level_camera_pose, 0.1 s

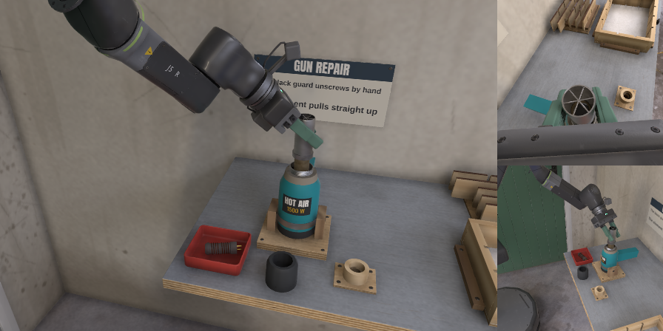R 121 308 668, 73 67 11, 15 0 -99, 35. Camera 539, 1 49 87, 100 -1 0
R530577417573567511515500401035

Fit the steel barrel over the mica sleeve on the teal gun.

R530581417573567511515500401026
